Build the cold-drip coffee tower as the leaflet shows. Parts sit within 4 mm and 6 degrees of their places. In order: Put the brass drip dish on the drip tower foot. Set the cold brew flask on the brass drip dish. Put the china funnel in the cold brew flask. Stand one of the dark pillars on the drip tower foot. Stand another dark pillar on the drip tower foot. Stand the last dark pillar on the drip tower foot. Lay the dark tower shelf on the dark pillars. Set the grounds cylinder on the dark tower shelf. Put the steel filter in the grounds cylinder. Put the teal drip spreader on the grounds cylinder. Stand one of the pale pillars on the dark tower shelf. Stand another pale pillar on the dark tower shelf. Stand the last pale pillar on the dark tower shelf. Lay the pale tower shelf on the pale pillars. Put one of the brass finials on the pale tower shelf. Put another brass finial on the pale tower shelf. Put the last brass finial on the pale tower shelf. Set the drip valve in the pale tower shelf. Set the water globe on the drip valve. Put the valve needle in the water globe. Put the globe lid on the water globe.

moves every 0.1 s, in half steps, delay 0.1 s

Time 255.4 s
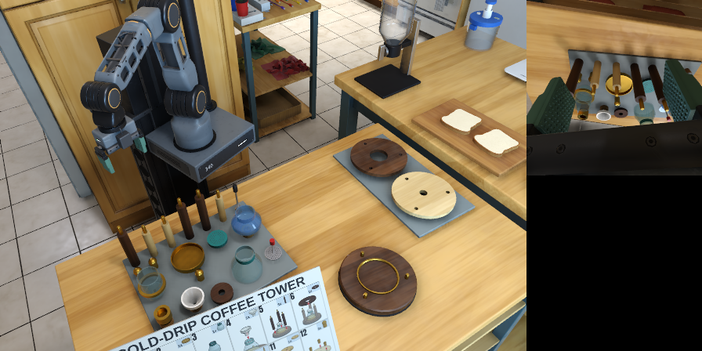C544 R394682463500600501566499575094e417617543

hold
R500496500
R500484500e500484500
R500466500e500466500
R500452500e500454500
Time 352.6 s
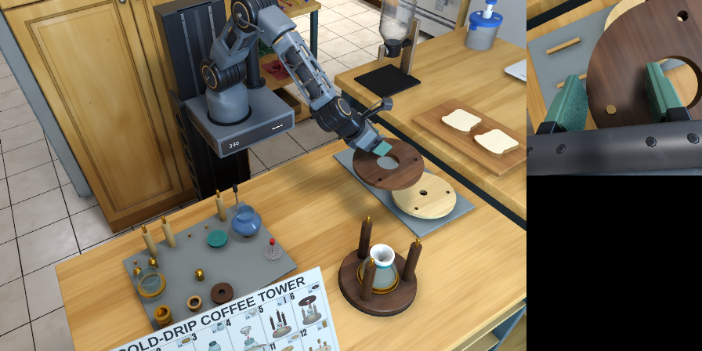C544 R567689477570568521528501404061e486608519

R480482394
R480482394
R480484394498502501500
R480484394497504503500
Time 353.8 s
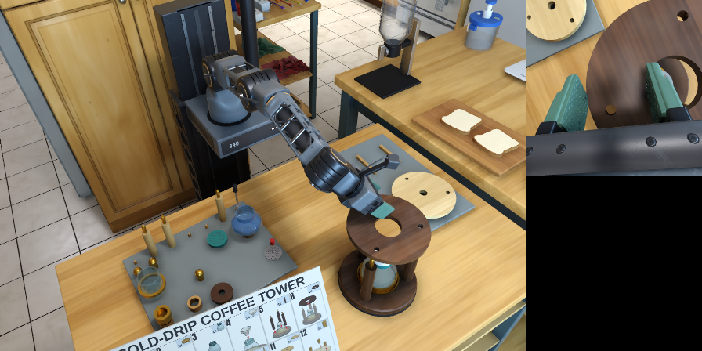C544 R556686418567572516524500403061e486648487

hold
hold
hold
R501500502499502498500
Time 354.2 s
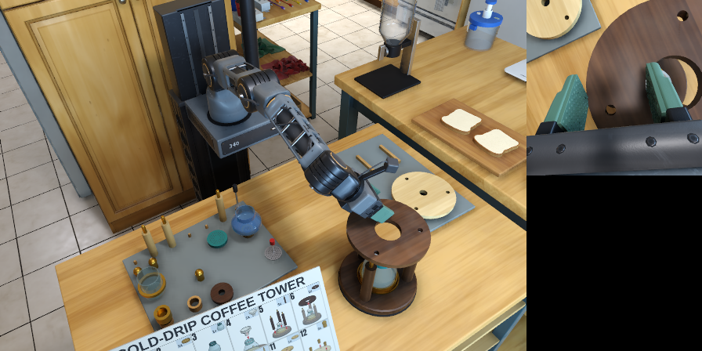C544 R556687418567572515524498403061e487648487

R503504500497504497500
R503504500496506495500
R503504500496506495500
R501504502497506497500
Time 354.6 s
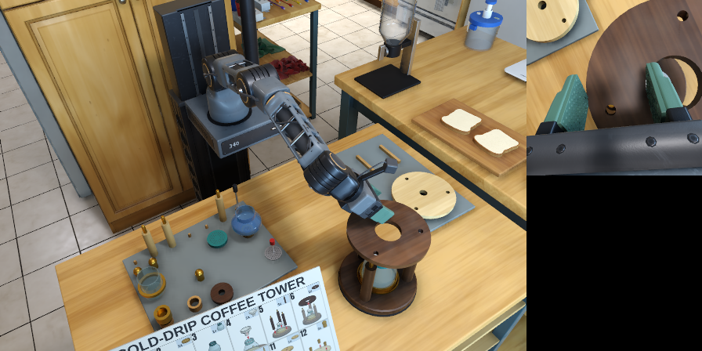C544 R556688418569571512520496402061e486645488

R503506503497506497500
R503506503497506497500
R501504502497506497500
R500502500
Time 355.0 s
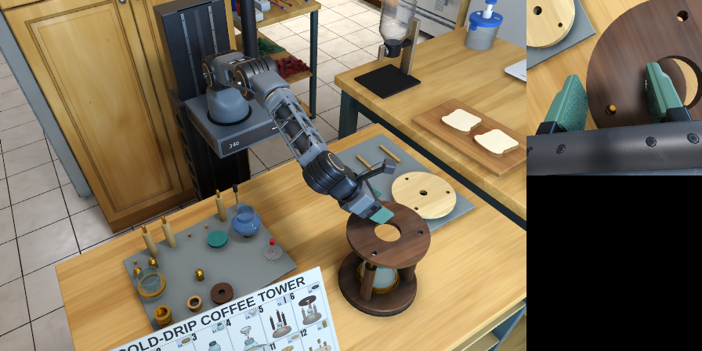C544 R557690418571570508516495401061e486640489

hold
hold
R499508498
R499518498497498500500
R499530498
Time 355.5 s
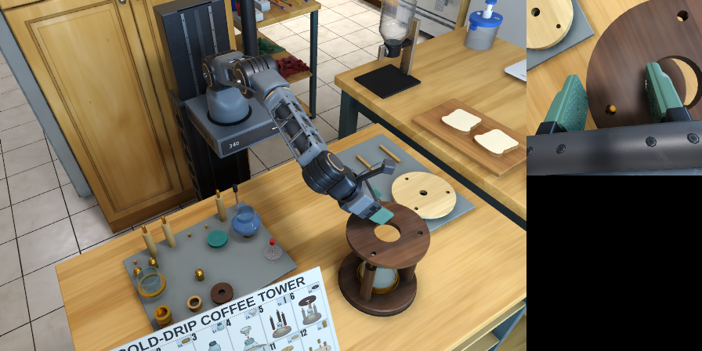C544 R557691418572570507515494401061e486639490

R500534500
R500532500
R500526500
R499516498
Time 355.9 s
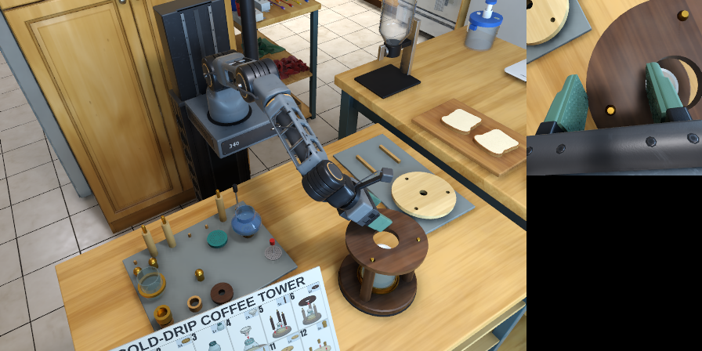C544 R557696418572570507516493401061e486642489

hold
hold
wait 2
R500500500500500500513
hold
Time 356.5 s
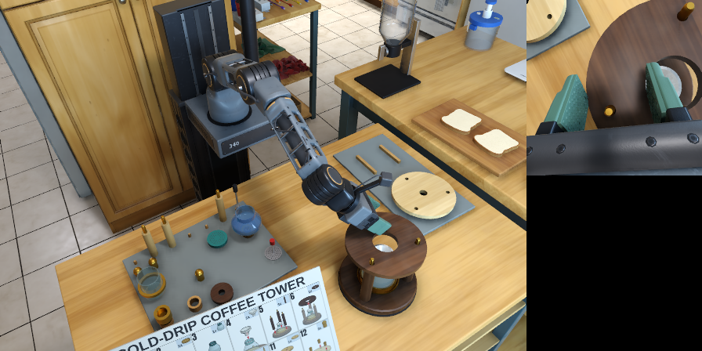C544 R557699418571570507516494401061e486643488

hold
hold
hold
hold
hold
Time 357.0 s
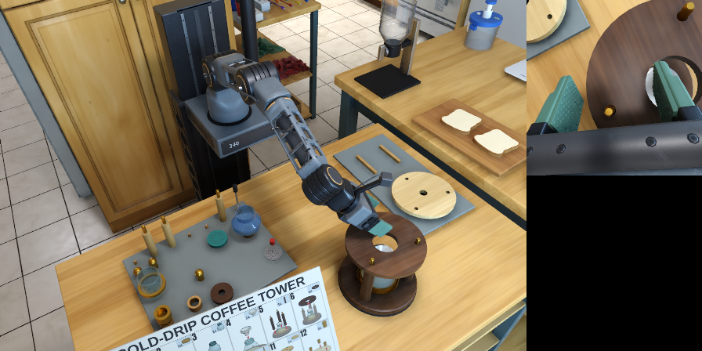C544 R557699418572570507516493401074e486643488

hold
R500476500
R499452498500500500503
R485438497500502500500
R465448495500506500500
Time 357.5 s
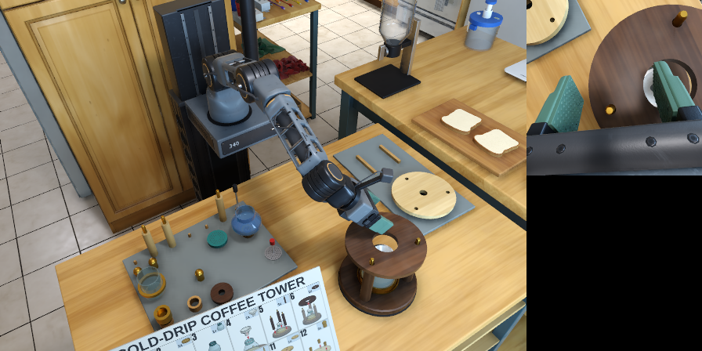C544 R557695418572569507516493401074e486641489

R433472488500512500500
R409502484501516502500
R394520481504518502500
R394524481504520502500
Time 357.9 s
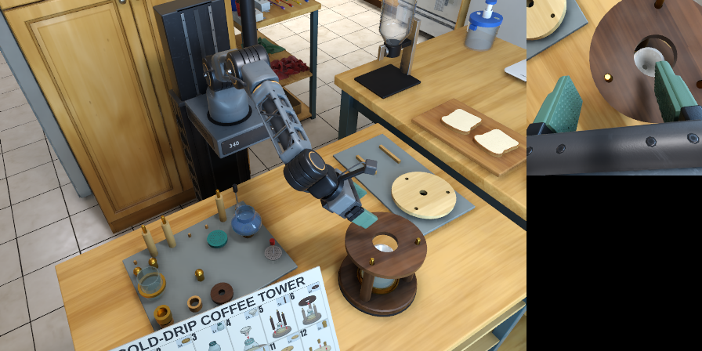C544 R547688416572570503510493401077e479632491

R392522483503520503500
R394522484503518503500
R392522483501518502500
R394524481501518502500
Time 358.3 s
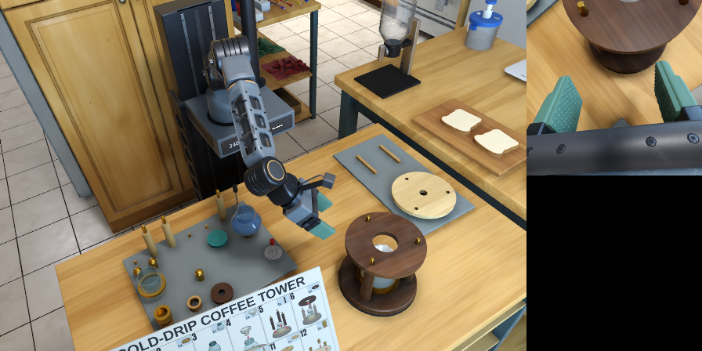C544 R522693412570571493494496400077e469626492

R392522483503520503500
R392522483503520503500
R392522483503520503500
R392522483504518502500
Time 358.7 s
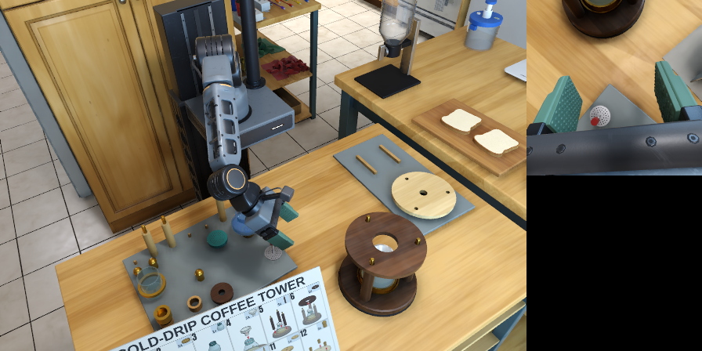C544 R500698409568572485481497402077e460624492

R392524483504518502500
R392524483501520502500
R392522483501520502500
R392520483503520503500
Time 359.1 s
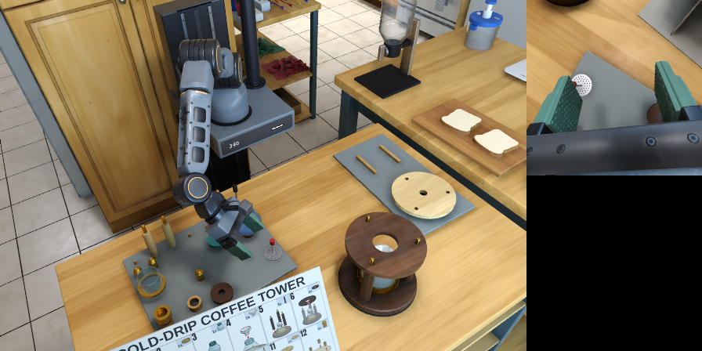C544 R478703405565573477468499405077e450626490

R392522483503520503500
R394522484503518503500
R394522484501518502500
R392522483501520502500
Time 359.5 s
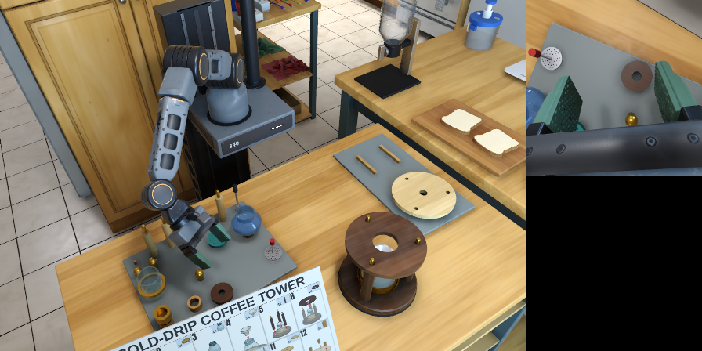C544 R458707402561574470456500410077e441629489

R392524483503520503500
R392522483503520503500
R396520484501518502500
R400520486501518502500
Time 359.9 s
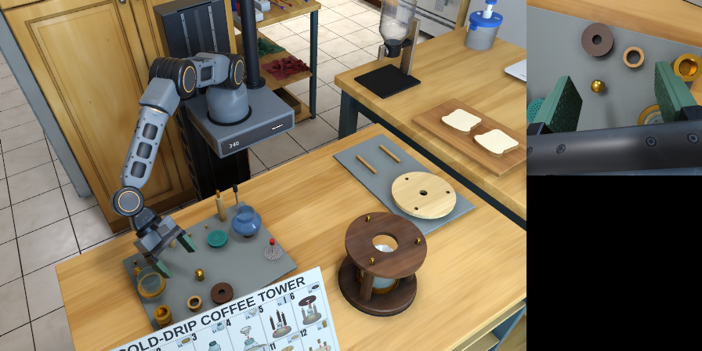C544 R433712398554575463443501418077e431637488

R420516488501514502500
R444512492501510502500
R471506496501506502500
hold
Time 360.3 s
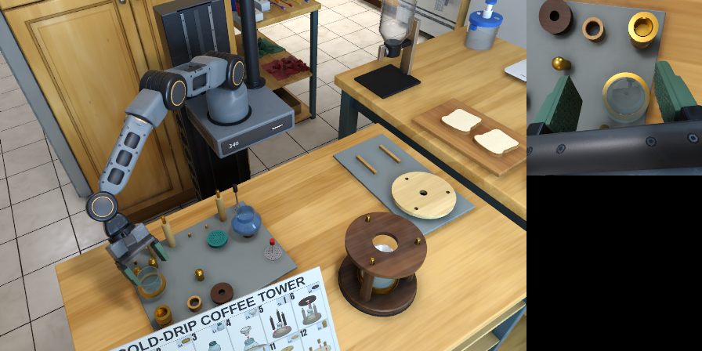C544 R416715396550576459435501424077e424645487

hold
hold
R500514500
R501530502
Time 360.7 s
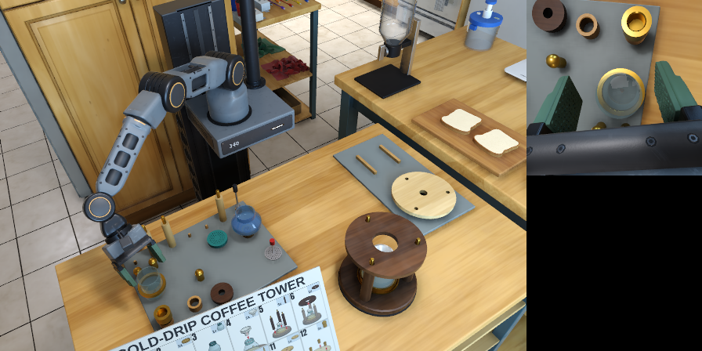C544 R415716396549577458434501425077e423645487

R501542502
R501542502
R500536500
R500528500
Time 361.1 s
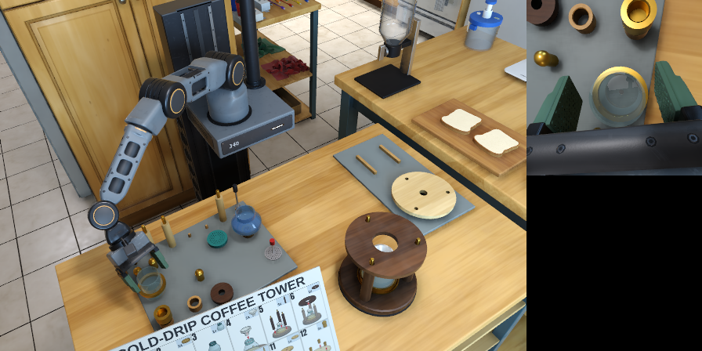C544 R415724396549576458434501425077e423649486

R500514500
hold
R500500500
R500500500500500500460
R500500500500500500460
R500500500500500500460
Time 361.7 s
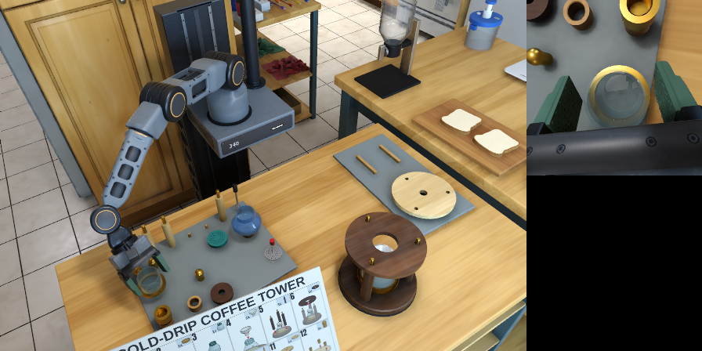C544 R415727396549576458434501425077e422652486

hold
R500500500500500500460
R500500500500500500460
R500500500500500500460
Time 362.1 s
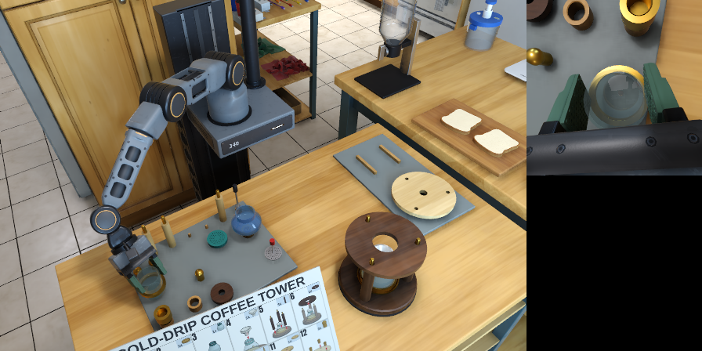C544 R415727396549576458434501425057e422652486

R500500500500500500490
R500500500500500500490
R500500500500500500490
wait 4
R501476502
R503452500
R510428500
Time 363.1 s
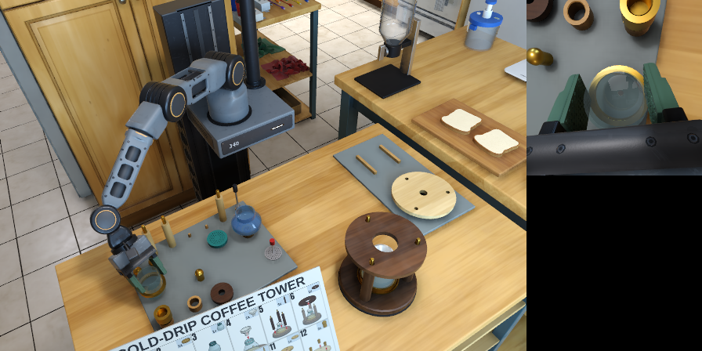C544 R415726396549576458434501425057e423651486

R521420501
R534418500
R548426502
R562440500
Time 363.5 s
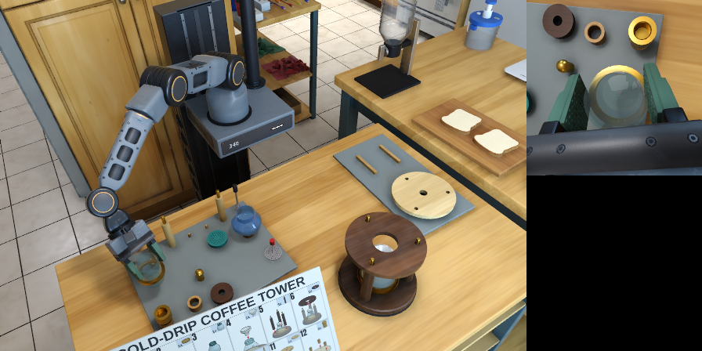C544 R419710396549577458434501425057e426640488

R575452500
R588464503
R599472504
R606476503
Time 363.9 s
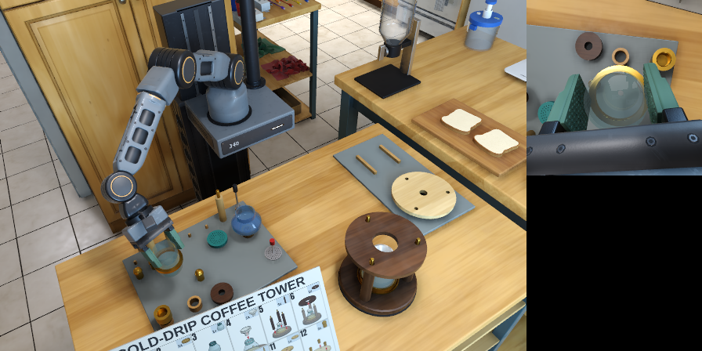C544 R434700396549577458434501425057e434629491

R609478503
R606478503
R606478503
R606480503
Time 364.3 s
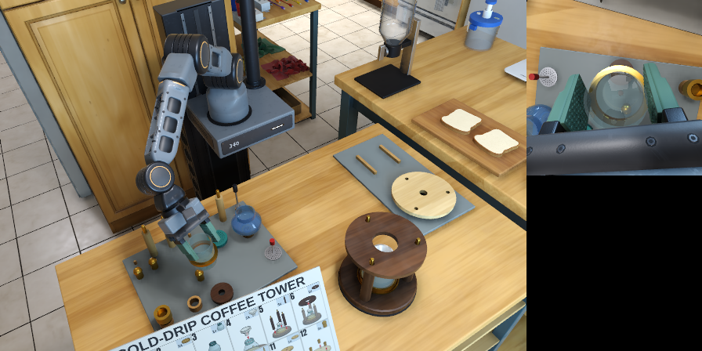C544 R453696397549577458434501425057e444622494

R608480505
R608478505
R608476505
R606478503
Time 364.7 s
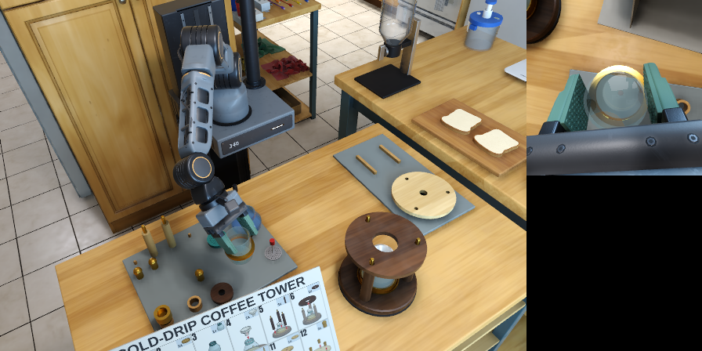C544 R475692397549577458434501425057e454619496

R606480503
R608478502
R605478504
R608478505
